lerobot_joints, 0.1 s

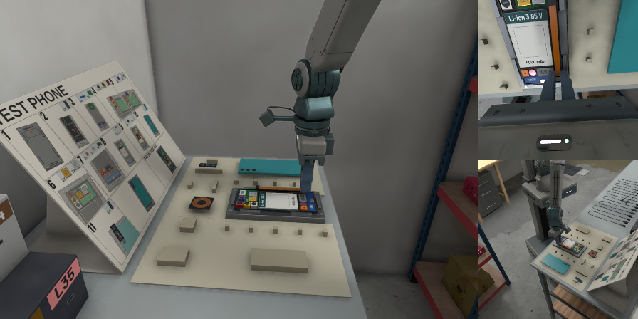R joints 9 47 -20 106 29 32 -68, 510 -209 37, 0 0 -100, 32 -95 0, 9. Torso joints 559. Camera 391 393 390, 37 -82 -44, -91 -41 -1
{"j1.pos": 9.5, "j2.pos": 46.8, "j3.pos": -20.3, "j4.pos": 106.4, "j5.pos": 29.0, "j6.pos": 31.9, "j7.pos": -67.7, "grip.pos": 8, "t1.pos": 559.3}

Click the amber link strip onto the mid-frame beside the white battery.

{"j1.pos": 9.8, "j2.pos": 47.4, "j3.pos": -19.9, "j4.pos": 106.4, "j5.pos": 29.2, "j6.pos": 31.3, "j7.pos": -67.9, "grip.pos": 0, "t1.pos": 559.3}
